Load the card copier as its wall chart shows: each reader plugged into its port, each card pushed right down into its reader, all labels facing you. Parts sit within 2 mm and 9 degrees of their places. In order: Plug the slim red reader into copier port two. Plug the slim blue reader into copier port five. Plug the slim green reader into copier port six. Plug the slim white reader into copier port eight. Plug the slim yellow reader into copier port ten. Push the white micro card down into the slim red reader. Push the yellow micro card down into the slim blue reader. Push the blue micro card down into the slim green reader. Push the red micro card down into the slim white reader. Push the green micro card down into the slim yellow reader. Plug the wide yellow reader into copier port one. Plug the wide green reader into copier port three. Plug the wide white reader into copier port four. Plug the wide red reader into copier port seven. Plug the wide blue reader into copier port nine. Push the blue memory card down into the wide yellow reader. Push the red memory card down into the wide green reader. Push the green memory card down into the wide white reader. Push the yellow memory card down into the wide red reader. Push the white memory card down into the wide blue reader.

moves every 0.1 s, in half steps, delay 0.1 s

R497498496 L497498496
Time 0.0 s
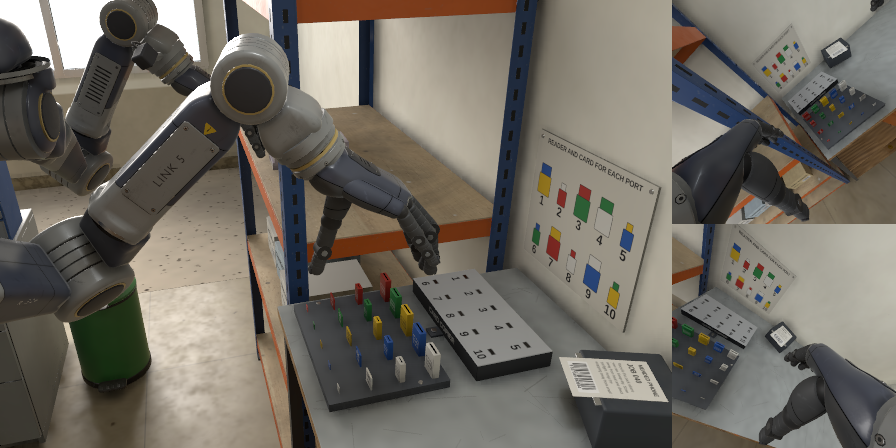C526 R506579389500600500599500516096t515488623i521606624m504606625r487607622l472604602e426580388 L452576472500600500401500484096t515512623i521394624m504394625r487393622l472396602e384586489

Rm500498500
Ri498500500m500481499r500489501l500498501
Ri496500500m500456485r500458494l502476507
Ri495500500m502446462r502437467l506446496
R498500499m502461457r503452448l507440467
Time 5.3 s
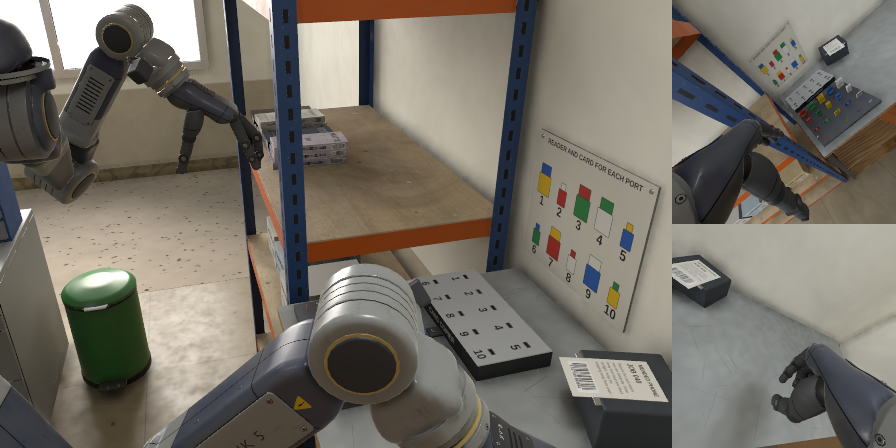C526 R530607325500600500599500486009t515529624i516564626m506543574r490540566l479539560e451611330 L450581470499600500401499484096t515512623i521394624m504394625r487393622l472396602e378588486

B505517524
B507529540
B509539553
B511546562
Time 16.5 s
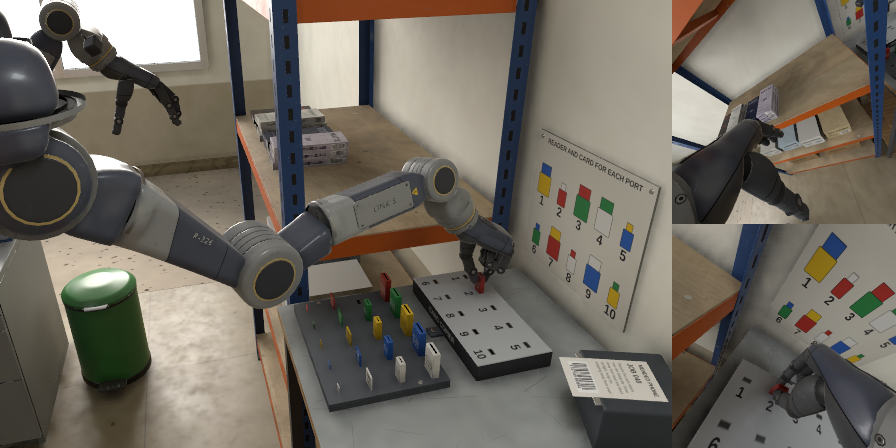C526 R560634468501600506598498519000t516537623i517554625m506545563r490543557l478542551e472594413 L404581529500600500414500448096t515512623i521394624m504394625r487393622l472396602e332588516

R499530496t503522491r500500499
R499528496
R497516495t502522491i504477489
R497504495
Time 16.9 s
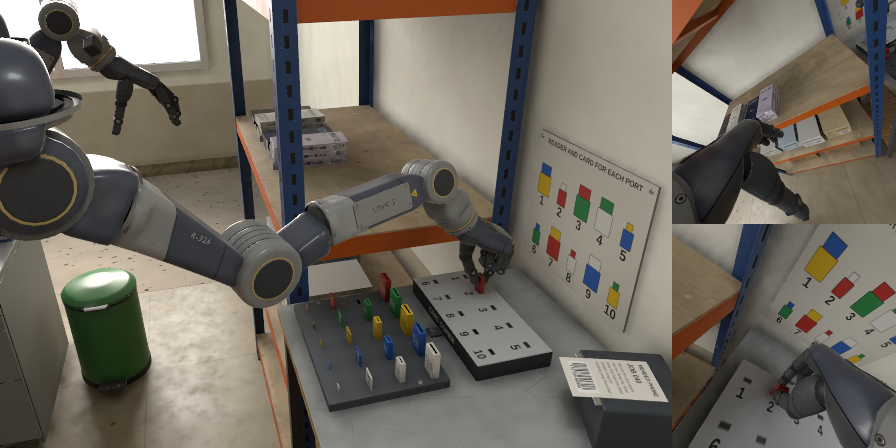C526 R560634468501600506598498519000t516536624i516554625m506545563r490543556l478542551e472594413 L404581529500600500414500448096t515512623i521394624m504394625r487393622l472396602e332588516

R499498496
R497494497
R497494497
hold
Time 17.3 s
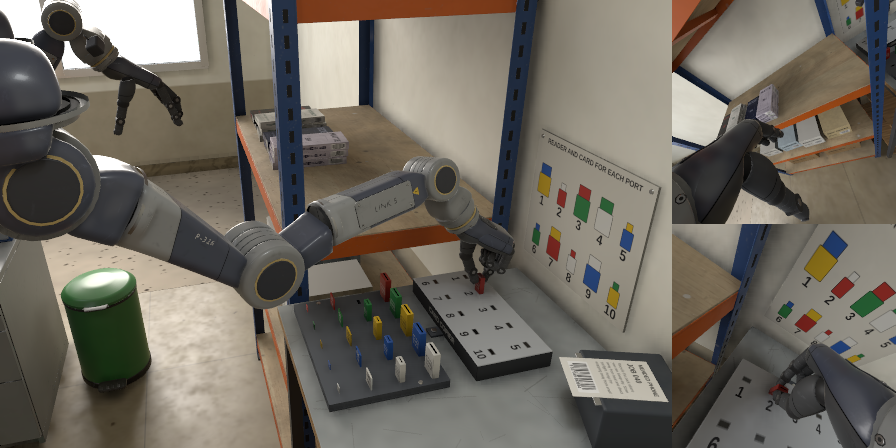C526 R560634468500600505598499519000t516536624i518554625m506545563r490543556l478542551e472594413 L405581529500600499414499448096t515512623i521394624m504394625r487393622l472396602e332588516

hold
R498496498t501512496i501488495
R498498498t500499500i500499500
Rt500498500i500501500
Rt500498500i500502500
Rt500497500i500503500
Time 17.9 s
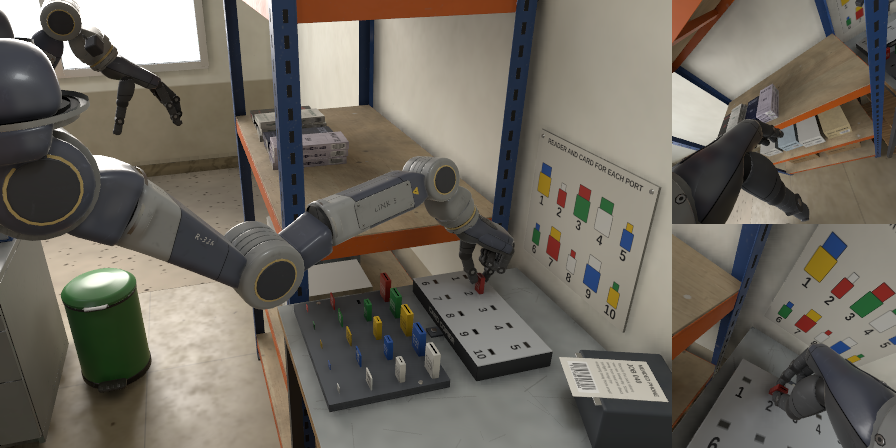C526 R560633468500600505598499519001t516534624i517555626m506545563r490543556l478542551e471594413 L405581529500600499414499448096t515512623i521394624m504394625r487393622l472396602e332588516

R498498498t500495500i499508499m500500502r500499502l500500501
R498492498t500497500m500497504r500497503l501497503
R498484498i499505500m500499507r500498506l501499503
R497474495i499502500m500500504r500499504l501498505
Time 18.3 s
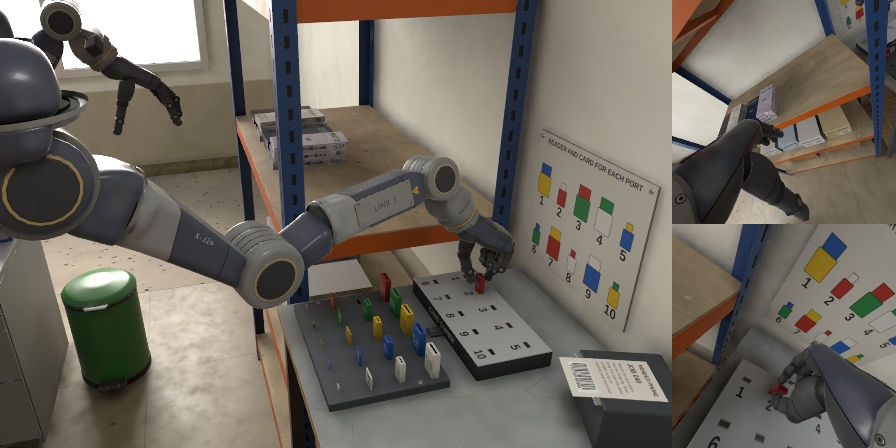C526 R560633468500600505598499519008t515530624i517562625m506544565r490541558l478541553e472594413 L405581529500600499414499448096t515512623i521394624m504394625r487393622l472396602e332588516

R492468490m500500503
R471474473500498500500i499500500m500500502r500500502l500499504
R449484452498498502500m500500502r500500502l500500502
R434492438498498502500m500500502r500500502l500500502
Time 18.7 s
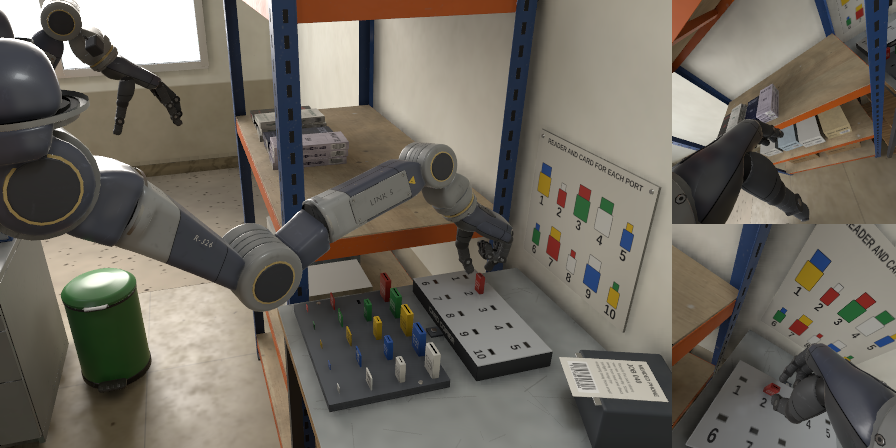C526 R557627465500600505598499519009t515530624i516565625m506543570r490540562l478539558e470597412 L405581529500600499414499448096t515512623i521394624m504394625r487393622l472396602e332588516

R425496430498496500500m500500502r500500502
R422500427496496499500m500500502r500500502
R424502428496496501500
R423504430m500501502
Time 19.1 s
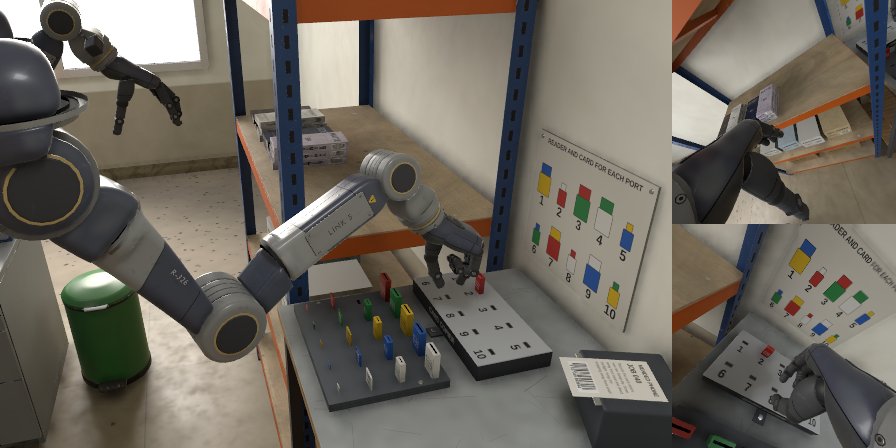C526 R541626451501600504598499522009t515530624i515565625m506543572r490540565l478539560e458610404 L405581529500600499414499448096t515512623i521394624m504394625r487393622l472396602e332588516

R424506428498498502500
R424510428496496501500
R429518433496496501500
R448530450
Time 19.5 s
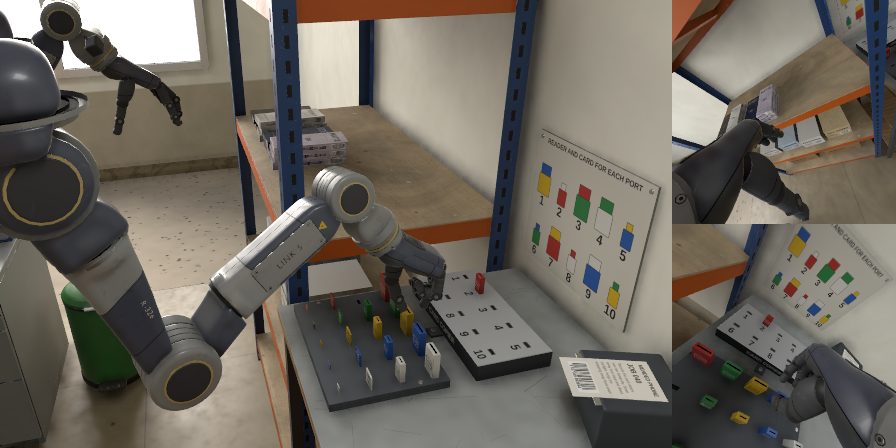C526 R524627436501600501597499524010t515530624i515565625m507543574r490540566l478539560e444619393 L405581529500600499414499448096t515512623i521394624m504394625r487393622l472396602e332588516

R472540469
R488536487
R497526495
R498516498498498500500
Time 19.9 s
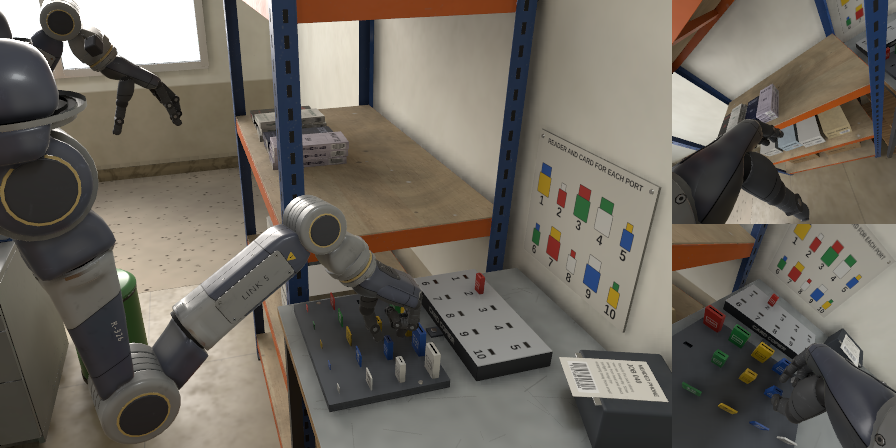C526 R517635429500600501597500525010t515530624i515565625m507543574r490540566l478539560e435622385 L405581529500600499414499448096t515512623i521394624m504394625r487393622l472396602e332588516

R498510498
R498504498500500500500
hold
hold
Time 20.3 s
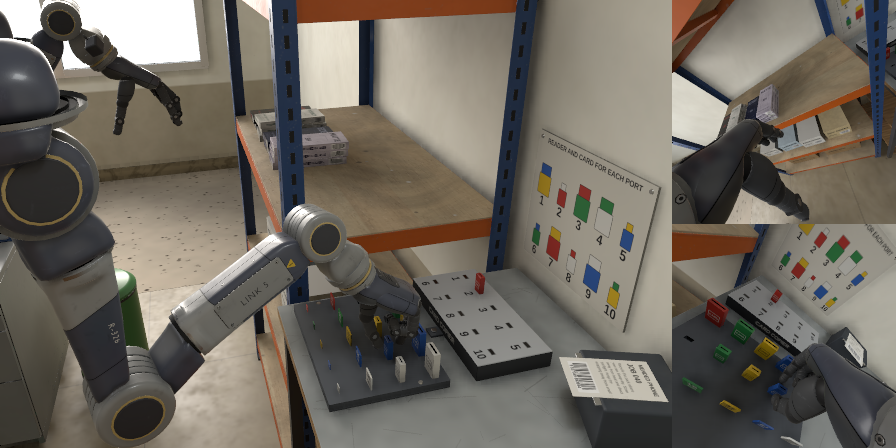C526 R517637429500600500597500526010t515530624i515565625m507543574r490540566l478539560e434622384 L405581529500600499414499448096t515512623i521394624m504394625r487393622l472396602e332588516

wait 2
Rt499504500i500496500
hold
Ri501495500
Rt500503500i500495500
Rt500503500i500496500
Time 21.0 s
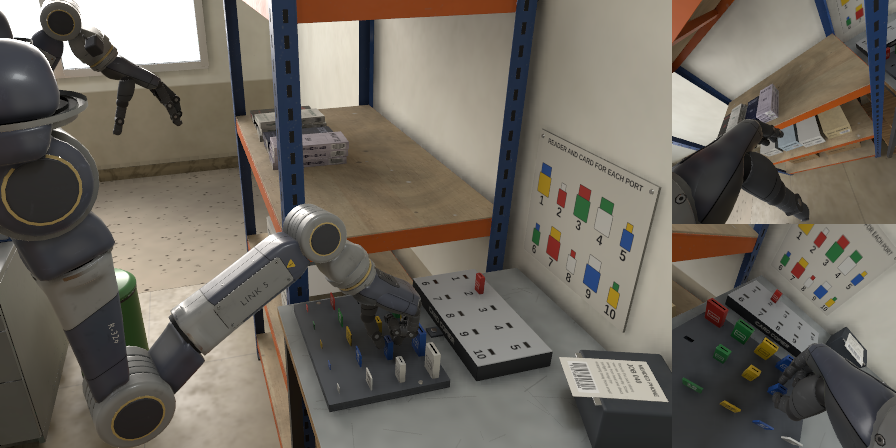C526 R517637429500600500597500526004t515533624i516560625m507544574r490540566l478539560e434622384 L405581529500600499414499448096t515512623i521394624m504394625r487393622l472396602e332588516

Rt500503500i500495500
Rt500503500i500495500
Rt501502500i501497499
Rt501506498i501494497m500500498r500500499l501500498
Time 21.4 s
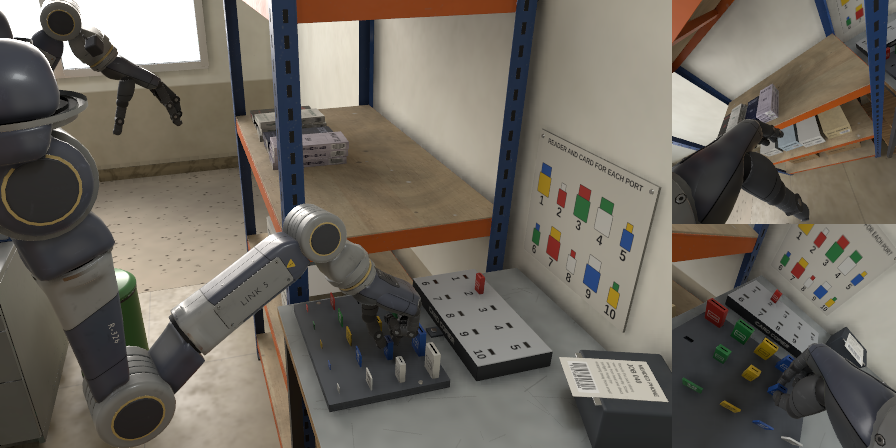C526 R517637429500600500597500526000t515535624i516556626m507544574r490540566l478539560e434622384 L405581529500600499414499448096t515512623i521394624m504394625r487393622l472396602e332588516

Rt501511496i502490496m500500497r500500497
R500496498m500500497l501500497
R498490498t501511496i502489496m500500497r500500497
R498480498t501510497m500500497r500500497l501500497
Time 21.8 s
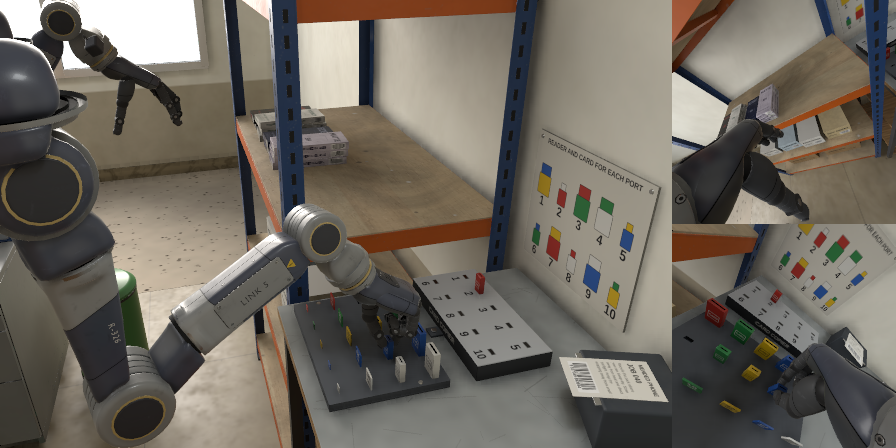C526 R517637429500600500597500526000t515537624i516556625m507544572r490540563l479539557e434622384 L405581529500600499414499448096t515512623i521394624m504394625r487393622l472396602e332588516

R498470498m500500497r500500497
R505452497m500500497r500500497l500500498
R513434497500502500500m500500497r500501497l500500498
R535434500
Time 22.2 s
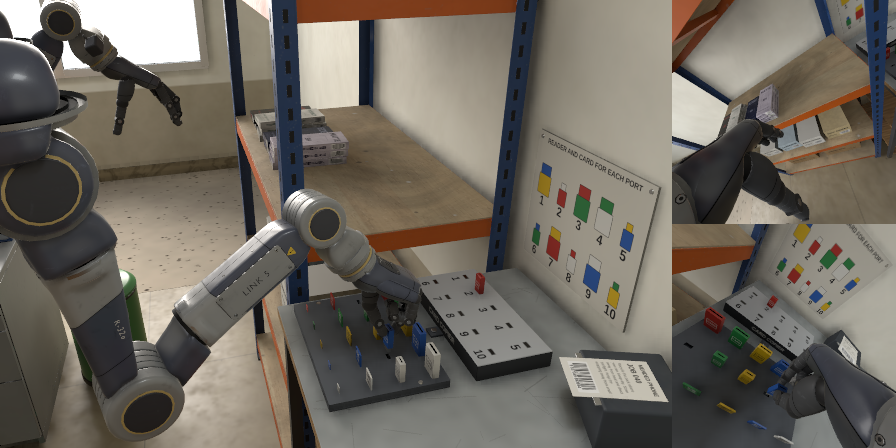C526 R517630429500600500597500526000t515536624i517555625m507544568r491540560l479539554e437621386 L405581529500600499414499448096t515512623i521394624m504394625r487393622l472396602e332588516

R566448500500502498500m500500497r499501498l500501498
R588470499500504498500
R597492499
R599508497500502498500t502511497m500501498r500501499l500501499
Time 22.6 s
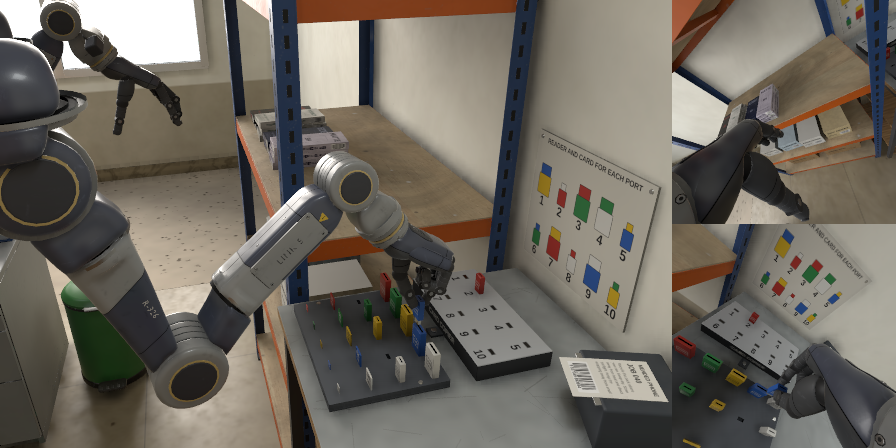C526 R530619429501600500597499523000t515536624i517555625m507544564r490541557l479540552e451616395 L405581529500600499414499448096t515512623i521394624m504394625r487393622l472396602e332588516

R599518497500504498500
R598522499
R598526499501502496500r500502499l500501499
R588526499501504496500
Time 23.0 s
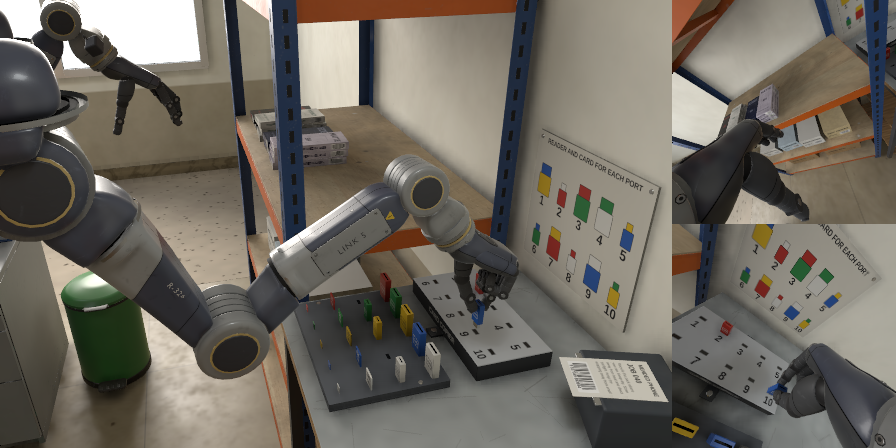C526 R555623429501600499598499521000t515536624i517555625m507545563r490542556l478541551e467606399 L405581529500600500414499448096t515512623i521394624m504394625r487393622l472396602e332588516

R570524499
R545522500
R523520497
R509516498
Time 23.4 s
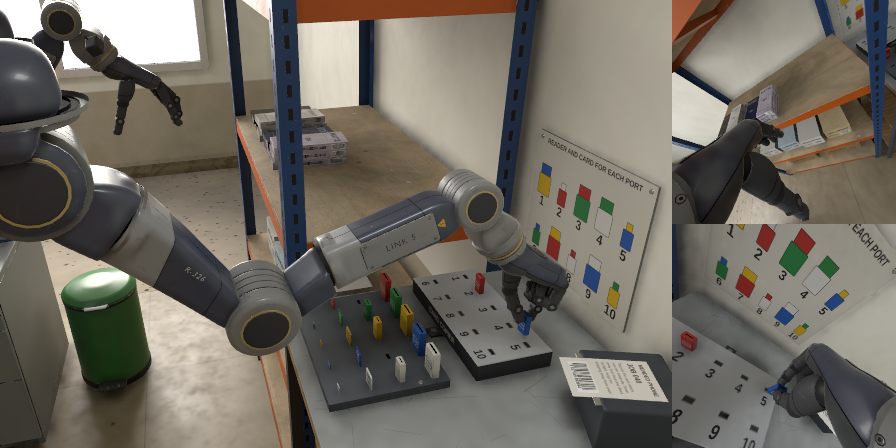C526 R568628429501600499598499520000t515536624i517555625m507545562r490543555l478542550e472602400 L405581529500600500414499448096t515512623i521394624m504394625r487393622l472396602e332588516

R500512498
R498508500500500498500
hold
hold
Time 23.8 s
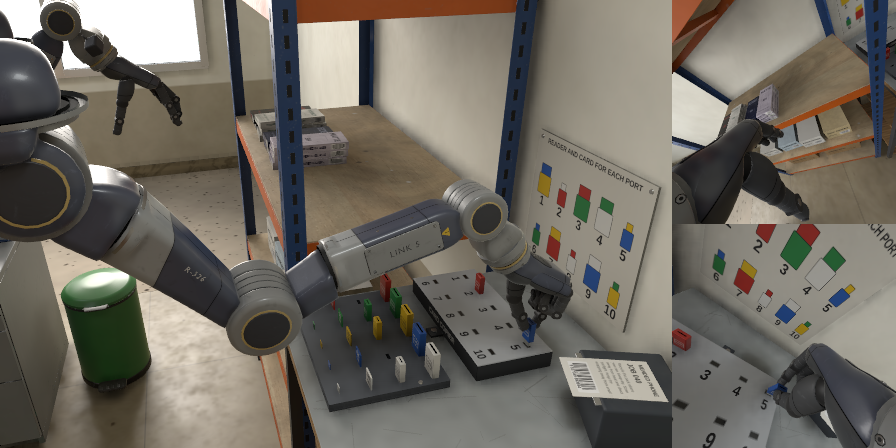C526 R570630429502600500598498520000t515536624i517555625m507545562r490543555l478542550e472602400 L405581529500600500414499448096t515512623i521394624m504394625r487393622l472396602e332588516

hold
R498498498
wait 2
R500500498502502500500
R500500498502502502500
R501502496
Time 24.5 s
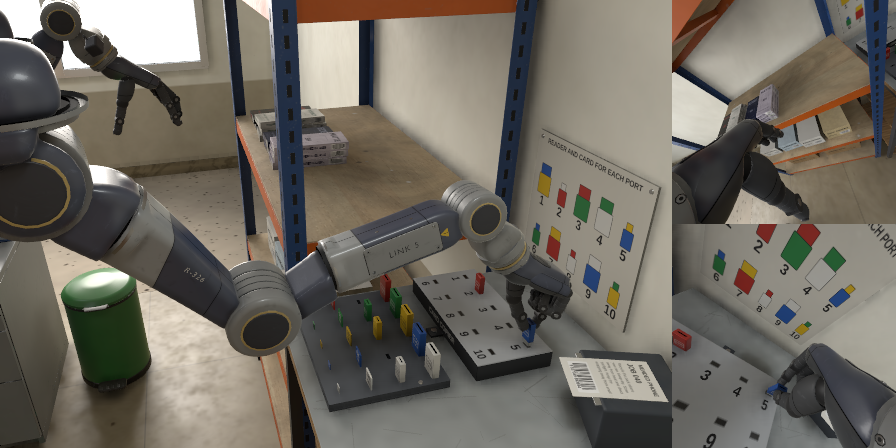C526 R570631430502600500598498519000t515536624i517555625m507545562r490543555l478542550e473602400 L405581529500600500414499448096t515512623i521394624m504394625r487393622l472396602e332588516

R501506496
R498510498
R498508500
R497508497
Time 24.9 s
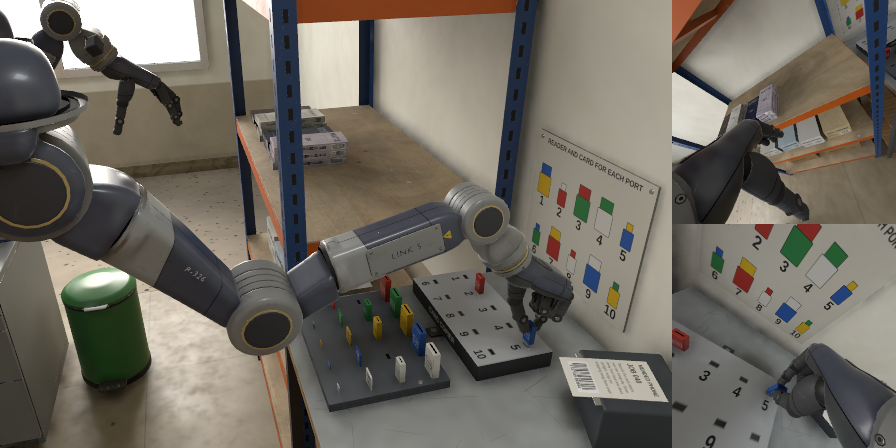C526 R570632429502600500598498519000t515536624i517555625m507545562r490543555l478542550e473602400 L405581529500600500414499448096t515512623i521394624m504394625r487393622l472396602e332588516

hold
R500500498
hold
hold
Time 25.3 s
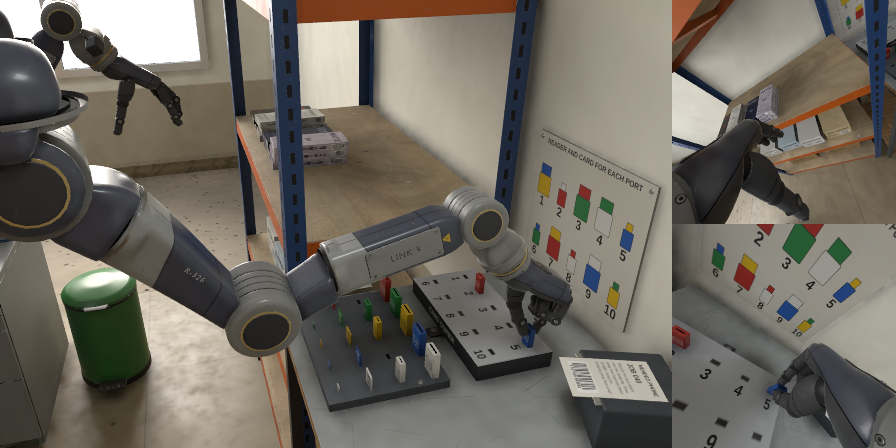C526 R570633429501600500598498519000t515536624i517555625m507545562r490543555l478542550e472602399 L405581529500600499414499448096t515512623i521394624m504394625r487393622l472396602e332588516

Rt503511496i501490496
hold
R498498500
hold
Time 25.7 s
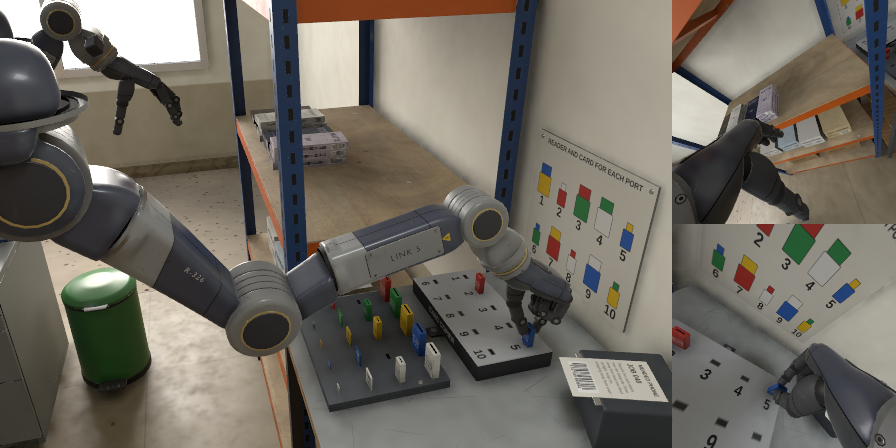C526 R570633429502600500598498519000t516537624i516556625m507545562r490543555l478542550e472602399 L405581529500600500414499448096t515512623i521394624m504394625r487393622l472396602e332588516

hold
hold
R498510498t503517494i503484494m500500501r500500501l501500501
R498522498t503522491i504479491
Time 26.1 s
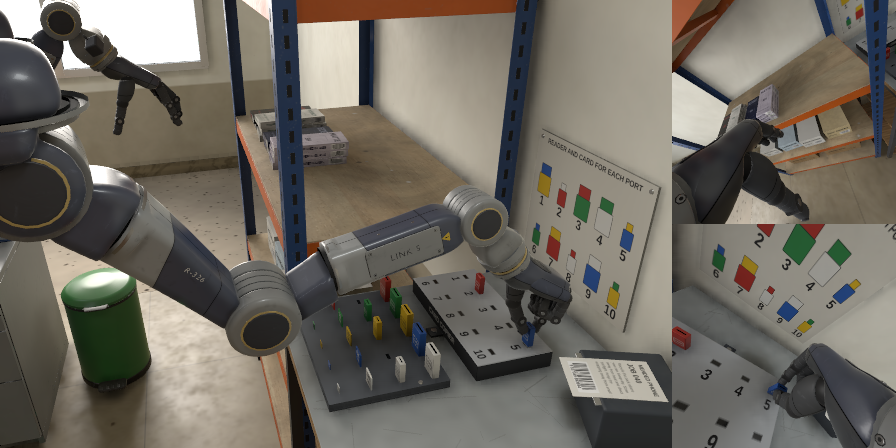C526 R570632430502600500598498519000t516537624i516556625m507545562r490543555l478542550e472602400 L405581529500600500414499448096t515512623i521394624m504394625r487393622l472396602e332588516

R498524498t503523490i504478490
R498528498
R498528498m500500499r500500499
hold
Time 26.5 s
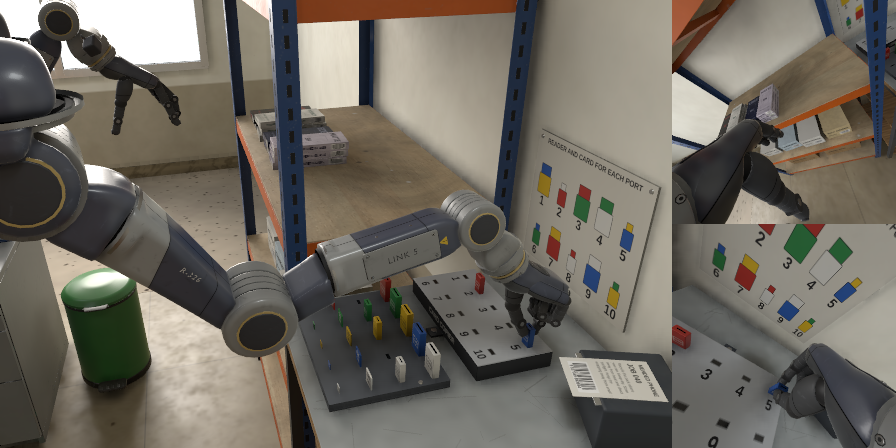C526 R570634430503600501598497519000t515537623i517555625m507545563r490543556l478542551e472602399 L404581529500600500414500448096t515512623i521394624m504394625r487393622l472396602e332588516

R499514496t502522491
R497502495
R498496498
R498492498
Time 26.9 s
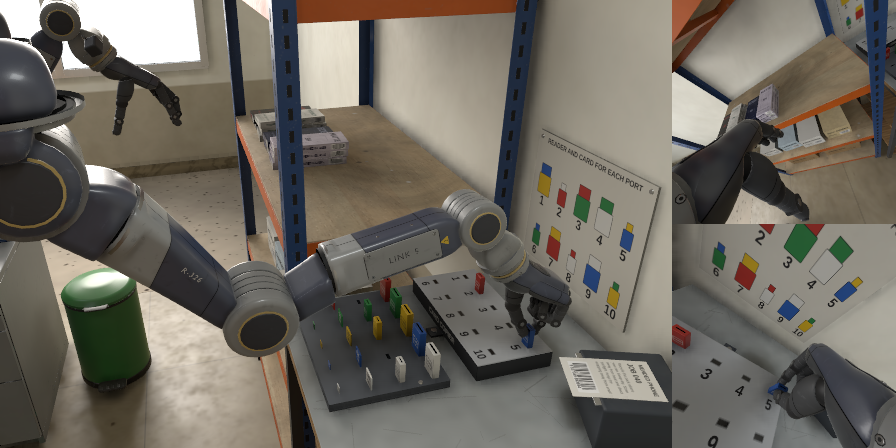C526 R570634430502600500598498519000t515537623i517555625m507545562r490543556l478542551e472602399 L405581529500600499414499448096t515512623i521394624m504394625r487393622l472396602e332588516

hold
hold
R498496498t502517494i503483493
Rt501506498i501494498
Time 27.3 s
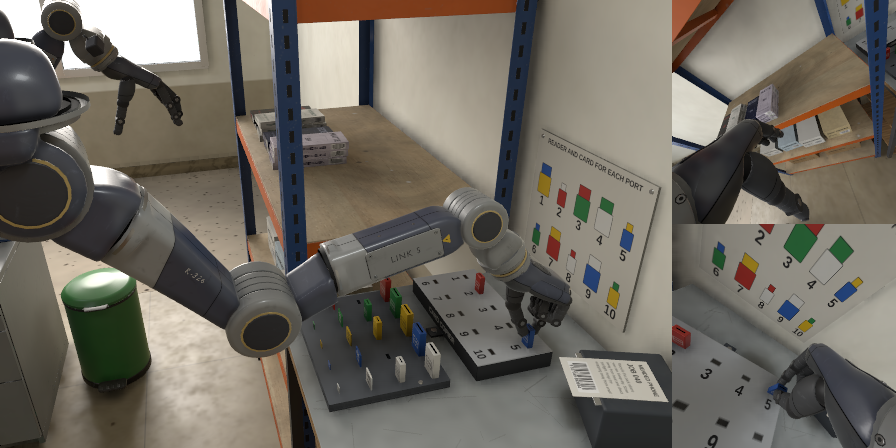C526 R570633430501600500598499519000t515537624i517555625m507545562r490543556l478542551e472602399 L405581529500600499414499448096t515512623i521394624m504394625r487393622l472396602e332588516

R498498500t500499500i499501500
Rt499498500i498502500
R498498500t499497500i499503500
R498496498t500496500i499504500
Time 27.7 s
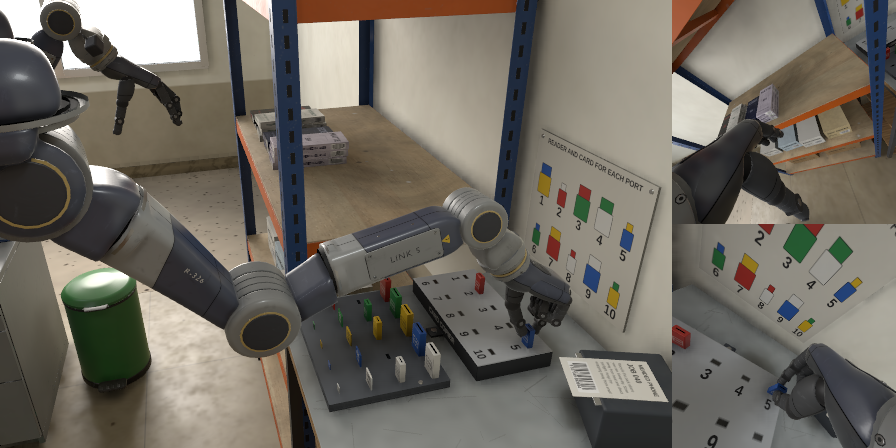C526 R570633430502600500598498519002t516534624i517557626m507545562r490543556l478542551e472602399 L405581529500600500414499448096t515512623i521394624m504394625r487393622l472396602e332588516

R498492498t500495500i499506500m500499505r500498503l500499501
R498486498t500497500i499505500m500499504r500497504l501498505
R497476497m500499508r500499505l500499504
R492470500m500500505r500499503l500499503
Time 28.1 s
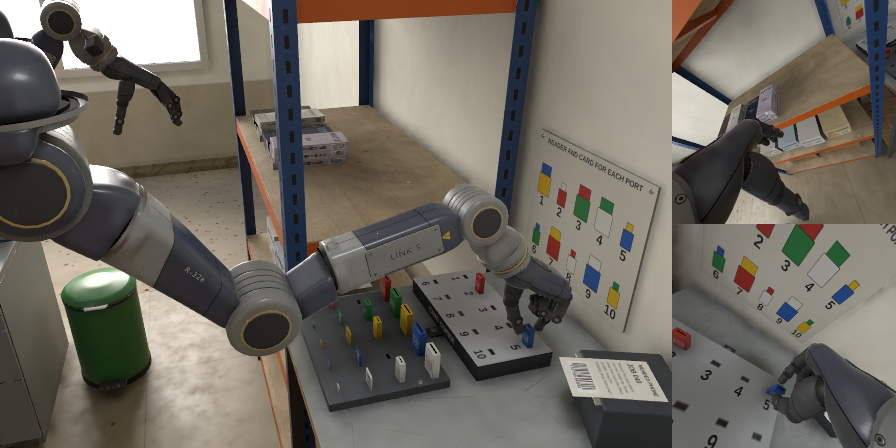C526 R570631430502600500598498519009t515530624i516563626m507544567r490541559l479540554e473602400 L405581529500600499414499448096t515512623i521394624m504394625r487393622l472396602e332588516

R467474511m499501504r500500502l500500502
R440482522m499500502r500500502
R422490530500498500500m500500502r500500502l500500502
R413496534500496502500m500500502r500500502
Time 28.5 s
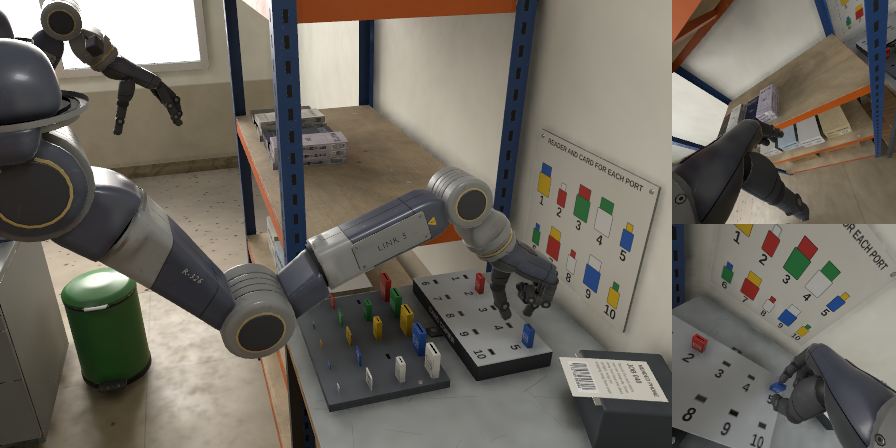C526 R561626433502600500598498519010t515529624i516564626m506544572r490541563l478540557e466606401 L405581529500600499414499448096t515512623i521394624m504394625r487393622l472396602e332588516

R408500535500496502500m500500502r500500502l500500502
R408502535r500500502
R411502534500498502500
R411504534500496502500l501499501
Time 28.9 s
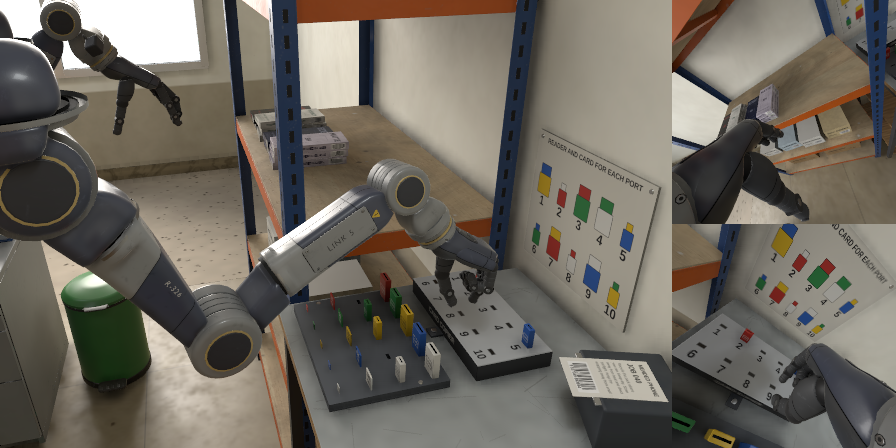C526 R543626441502600500598498521009t515529624i516564626m506544574r490541565l478540559e457612400 L405581529500600499414499448096t515512623i521394624m504394625r487393622l472396602e332588516

R408506535500496502500
R409506533
R411510534500496502500
R417518533
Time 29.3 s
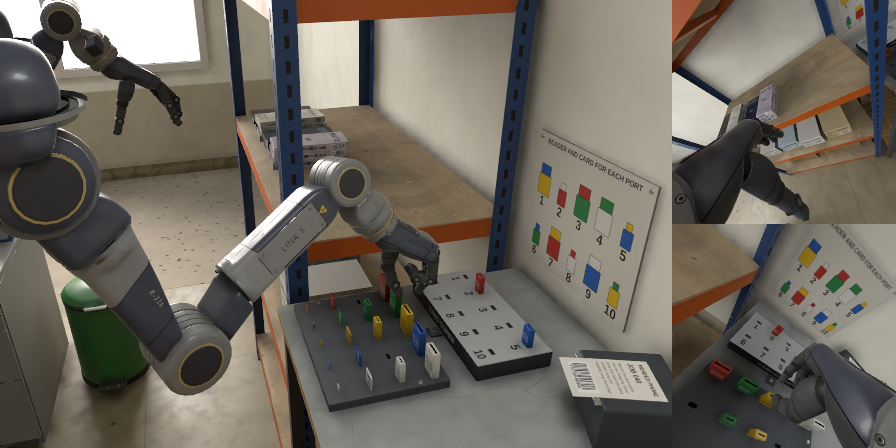C526 R524627449502600500597498523009t515529624i516564626m506544574r490540566l479539560e447617398 L405581529500600499414499448096t515512623i521394624m504394625r487393622l472396602e332588516

R440530522500498502500
R467538509
R487534503
R498524500
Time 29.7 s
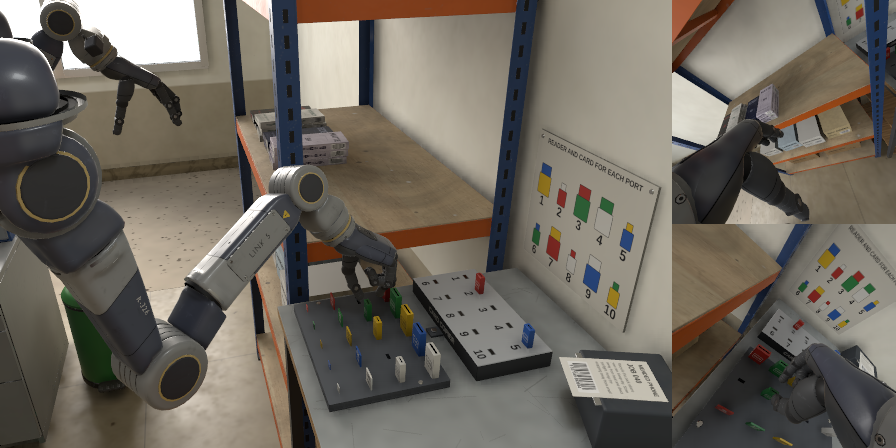C526 R510633454501600500597499525009t515529624i516564626m506544574r490540566l479539560e440619394 L405581529500600499414499448096t515512623i521394624m504394625r487393622l472396602e332588516

R498516498
R498508498
hold
hold
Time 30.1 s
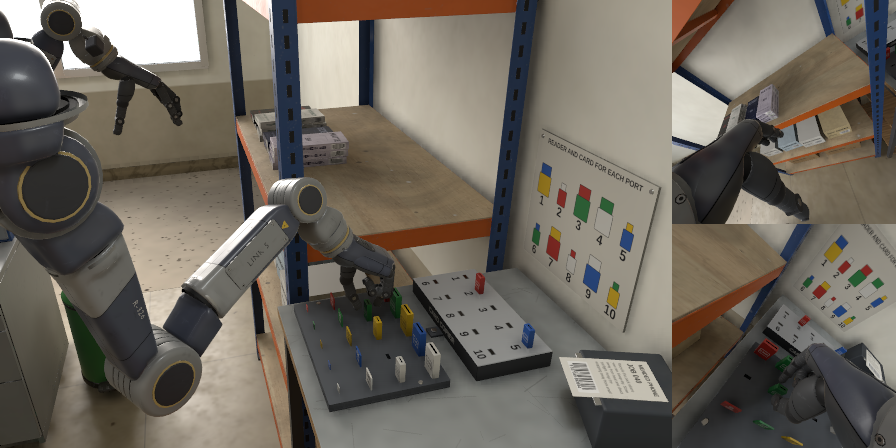C526 R510637455501600500597500525009t515529624i516564626m506544574r490540566l479539560e439620393 L405581529500600499414499448096t515512623i521394624m504394625r487393622l472396602e332588516

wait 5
R501500496
hold
hold
hold
Rt500504501i500495500
hold
Rt500504500i501494500
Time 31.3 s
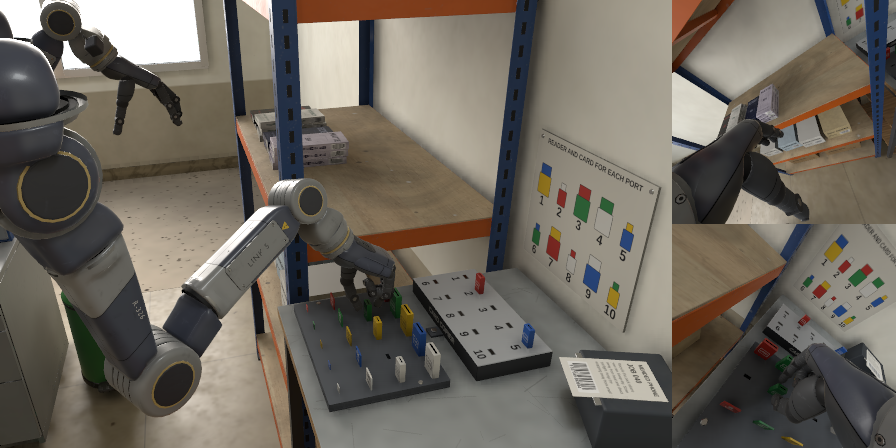C526 R510637454500600500597500525008t515530624i516563626m506544574r490540566l479539560e439620393 L405581529500600499414499448096t515512623i521394624m504394625r487393622l472396602e332588516

Rt500506500i501494500
Ri501494500
Rt500503500i500495500
Rt500504498i500495498l500500499
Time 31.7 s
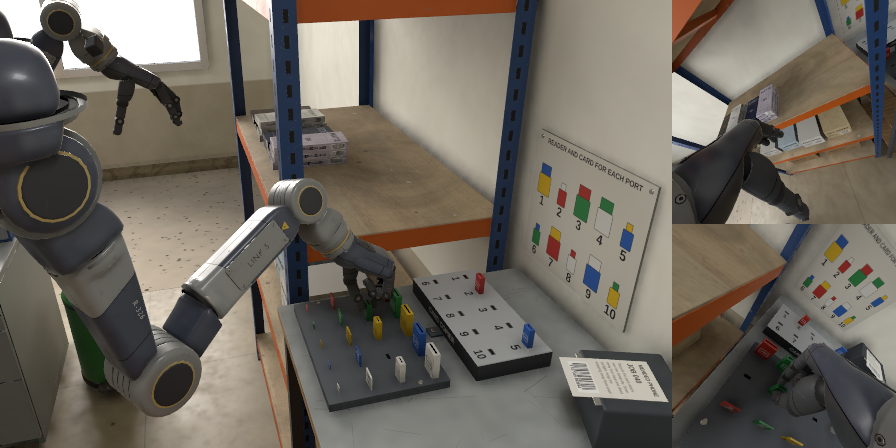C526 R510637454501600500597500525000t515535625i516557626m506544574r490540566l479539560e439620393 L405581529500600499414499448096t515512623i521394624m504394625r487393622l472396602e332588516

Rt500509497i501491496m500500497r500500498l500500498
Rt501512496i502488495r500500497l501500497
Rt501512496i502489496m500500497
R498496498t502513496i502488496m500500497r500500497l501500497
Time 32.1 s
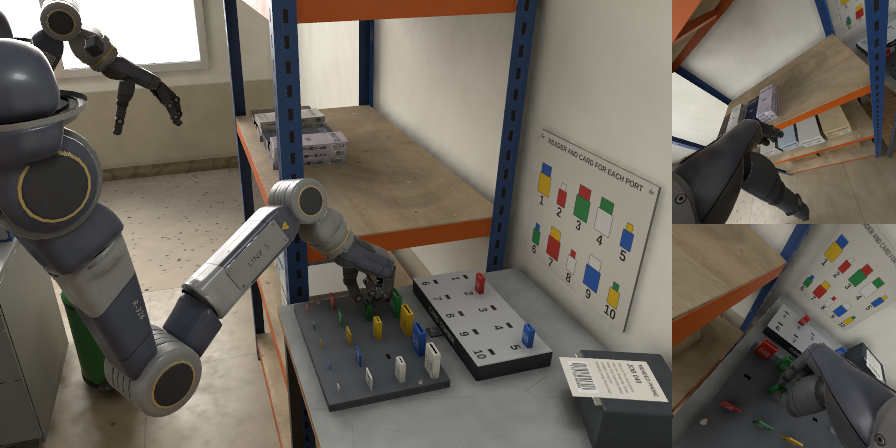C526 R510637454500600500597500525000t515536625i516555626m506544572r490540564l479539558e439620393 L405581529500600499414499448096t515512623i521394624m504394625r487393622l472396602e332588516

R498490498m500500497
R500480498m500500497r499500497l500500498
R500468498m500500497r499500497l500500498
R502452498
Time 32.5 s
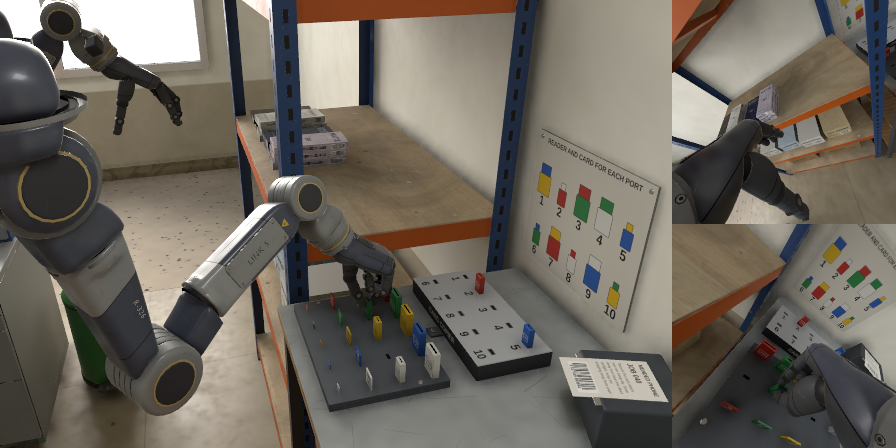C526 R510635454500600500597500525000t515536624i516555626m506544568r490540561l479539555e440620394 L405581529500600499414499448096t515512623i521394624m504394625r487393622l472396602e332588516

R508436502500502500500m500500497r500501497l500501498
R523434515
R548446533500502500500
R568470546500504500500m500501498r500501499l500501499
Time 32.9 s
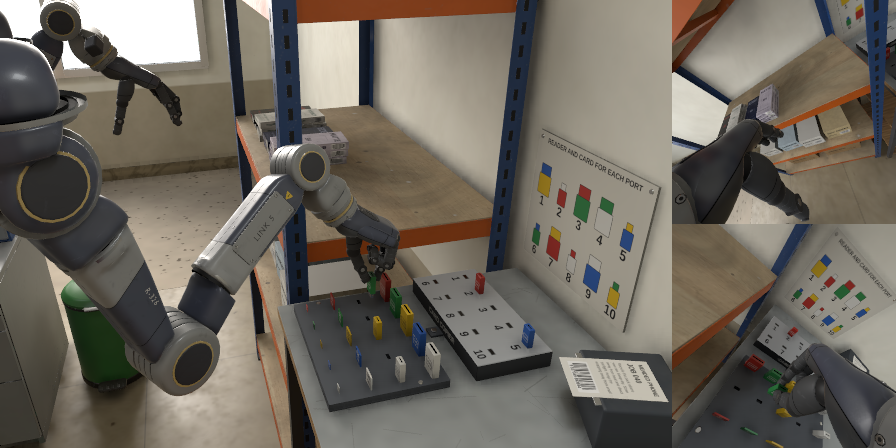C526 R512623456501600500597499524000t515536624i516555626m506544565r490541557l479540552e445616400 L405581529500600500414499448096t515512623i521394624m504394625r487393622l472396602e332588516

R575498549500504498500
R577518552501504496500
R577528552500504498500r500502499l500501499
R568530546502504498500
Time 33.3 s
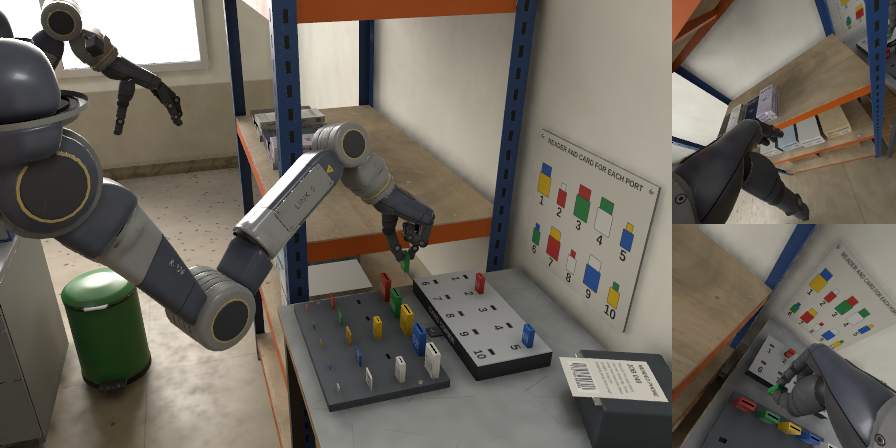C526 R531622469501600499598499521000t515536624i516555626m506545563r490542556l478541551e458605413 L405581529500600499414499448096t515512623i521394624m504394625r487393622l472396602e332588516

R553528536
R536524524
R518522510
R506518501
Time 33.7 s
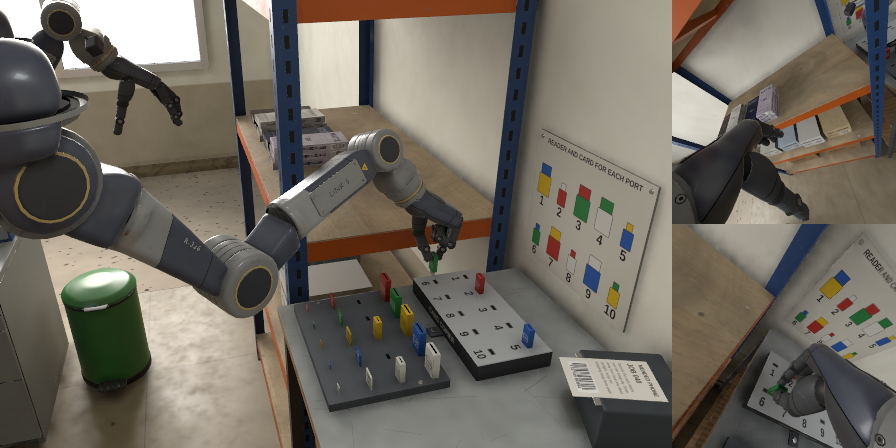C526 R541627476501600499598499520000t515536624i516555626m506545563r490543556l478542551e463600416 L405581529500600499414499448096t515512623i521394624m504394625r487393622l472396602e332588516

R500512498500500498500
R498506498
hold
hold
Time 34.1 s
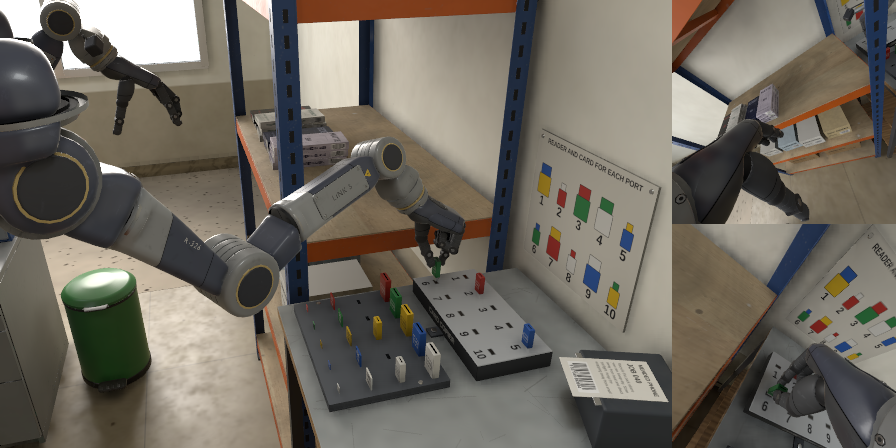C526 R542630477502600500598498520000t515536624i516555626m506545563r490543556l478542551e463600416 L405581529500600499414499448096t515512623i521394624m504394625r487393622l472396602e332588516

hold
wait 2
R499500496502500498500
R499502496503498497500
R501504496
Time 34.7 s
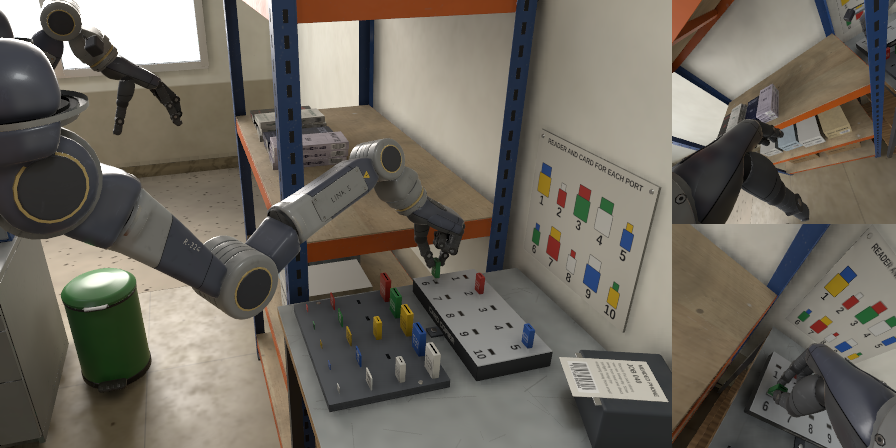C526 R542630477503600500598497520000t515536624i516555626m506545563r490543556l478542551e462600416 L405581529500600499414499448096t515512623i521394624m504394625r487393622l472396602e332588516

R501506496
R499508496
R498510498
hold
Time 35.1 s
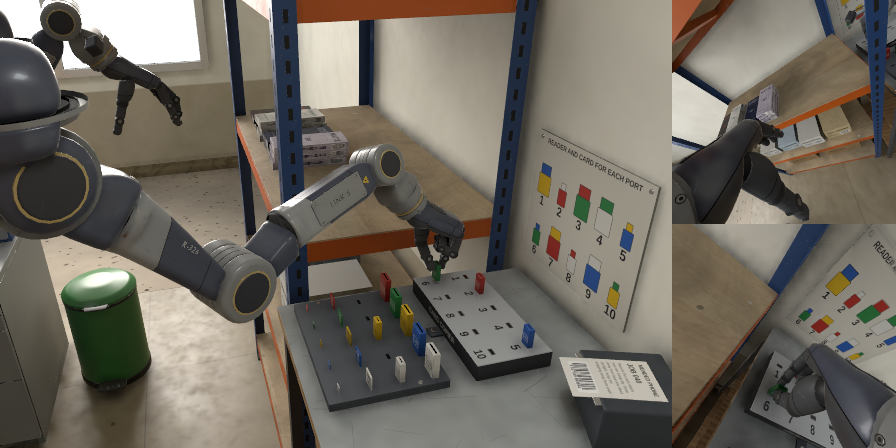C526 R542632476504600501598496521000t515536624i516555626m506545563r490543556l478542551e462601415 L405581529500600499414499448096t515512623i521394624m504394625r487393622l472396602e332588516

hold
hold
R499510496t502518493i503482492r499500501
R499520496t503524490i505476488
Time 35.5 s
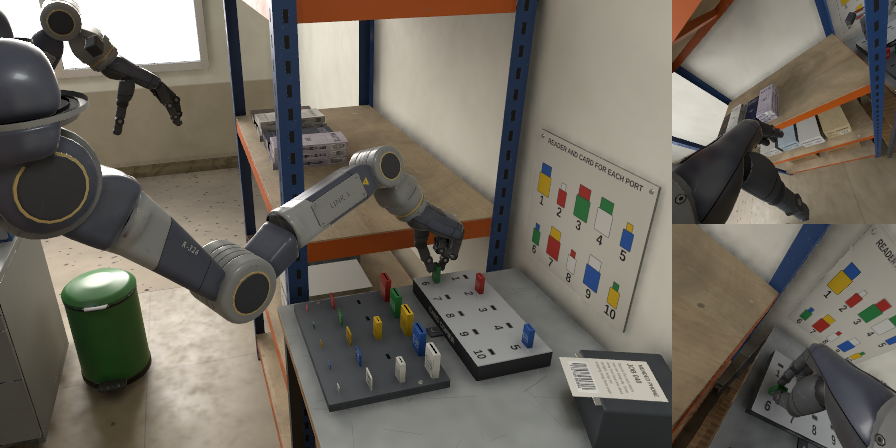C526 R542633477504600501598496521000t515536624i516555626m506545563r490543556l478542551e462601415 L405581529500600499414499448096t515512623i521394624m504394625r487393622l472396602e332588516

R498524498
R498528498r500500499
R499528496
hold
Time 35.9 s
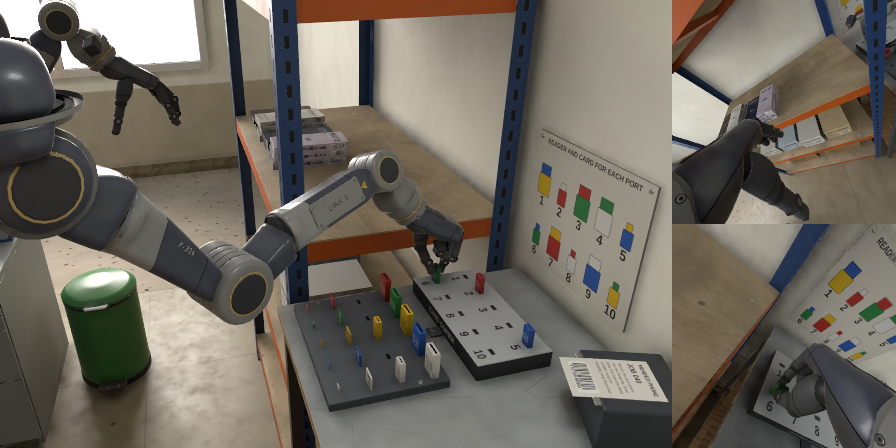C526 R542634477505600502598495521000t514537624i516554625m506545563r490543556l478542551e462602414 L404581529500600500414500448096t515512623i521394624m504394625r487393622l472396602e332588516

R499514496
R499502496
R499496496
R498492498
